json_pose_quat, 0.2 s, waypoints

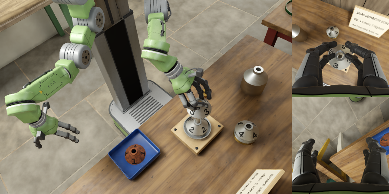R 299 -556 158, 0 0 -100, 59 81 0, 126, tips 18 -74 147, 18 74 147, -18 74 147, -18 -74 147. L 617 -91 244, 60 25 -77, 38 -92 0, 19, tips 19 19 145, 18 -16 144, -18 -21 146, -18 21 146. Base. Camera 889 -471 943, -50 29 -81, 66 74 -14
{"right": {"position": [0.299, -0.556, 0.158], "rotation": [0.002, -0.309, -0.951, -0.001], "gripper": 0.126, "thumb": [0.018, -0.074, 0.147], "index": [0.018, 0.074, 0.147], "middle": [-0.018, 0.074, 0.147], "ring": [-0.018, -0.074, 0.147]}, "left": {"position": [0.617, -0.091, 0.244], "rotation": [0.066, -0.921, -0.183, -0.336], "gripper": 0.019, "thumb": [0.019, 0.019, 0.145], "index": [0.018, -0.016, 0.144], "middle": [-0.018, -0.021, 0.146], "ring": [-0.018, 0.021, 0.146]}, "base": [0.000, 0.000, 0.000]}

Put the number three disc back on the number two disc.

{"right": {"position": [0.299, -0.555, 0.158]}, "left": {"position": [0.617, -0.091, 0.239], "rotation": [0.066, -0.922, -0.182, -0.336], "middle": [-0.018, -0.016, 0.145], "ring": [-0.018, 0.016, 0.145]}}
